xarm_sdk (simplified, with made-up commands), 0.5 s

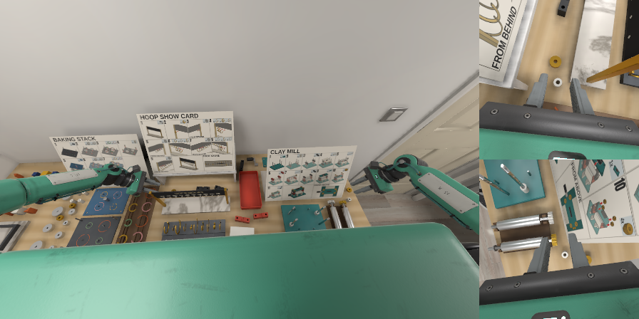R 414 -562 157, 4 41 -91, 100 -8 0, 30. L 505 396 85, 3 -62 -79, -100 -4 0, 36. Base. Camera 128 -5 836, 58 -4 -82, -6 -100 0
right.set_servo_cartesian([413.6, -562.0, 156.6, 179.9, -24.2, 85.4])
right.set_gripper_position(229)
left.set_servo_cartesian([505.3, 396.5, 85.0, 179.8, -38.1, -87.4])
left.set_gripper_position(276)
base.move(0.0, 0.0, 0.0)

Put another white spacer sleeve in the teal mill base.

right.set_servo_cartesian([413.0, -561.9, 156.9, 179.9, -24.2, 85.4])
left.set_servo_cartesian([502.3, 390.4, 76.3, 179.9, -38.0, -77.3])
left.set_gripper_position(233)
base.move(0.2, -0.2, 0.0)
